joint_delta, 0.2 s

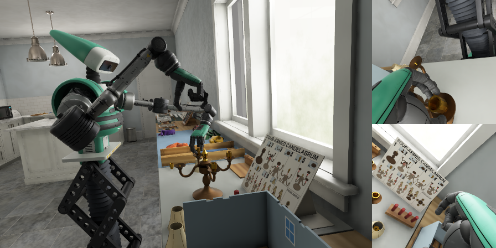R joints 47 70 -10 115 77 -95 20, 436 -335 463, -1 0 -100, 98 18 -1, 40, tips 15 9 117, 15 85 118, 6 43 74, -10 40 66, -22 39 59. L joints 75 27 -80 65 112 -92 -100, 474 94 198, 0 1 -100, 72 70 1, 36, tips 15 -22 124, 24 -72 125, 6 -72 126, -10 -41 65, -21 -39 58. Torso joints 360. Base. Camera 396 -1133 538, 2 99 -16, 100 -3 -8

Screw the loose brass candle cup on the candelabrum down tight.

R498501501500501501499501t500500500i500499500m500501500r500500500l500500500 L473600515632493663734501t500501500i500501500m500500500r500501501l501500501 B500500500
